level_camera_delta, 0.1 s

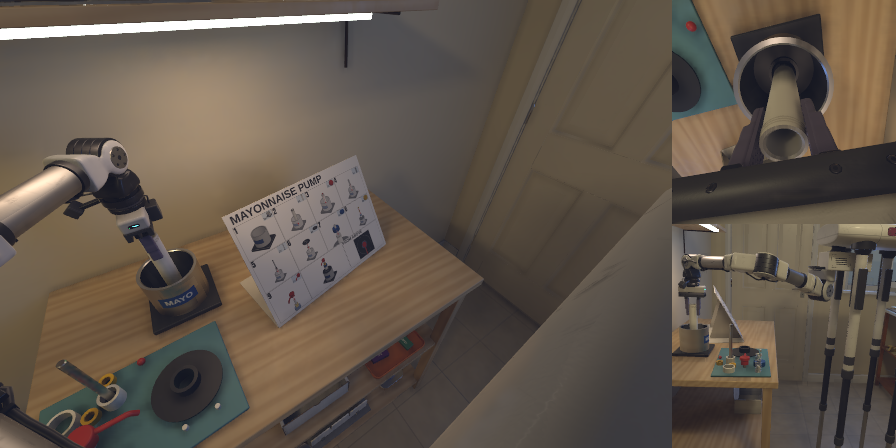R -408 445 437, 1 100 0, -54 0 84, 35. Base. Camera 635, 0 65 76, 100 0 0

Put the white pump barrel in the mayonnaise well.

R500505500500500500488 B500500500
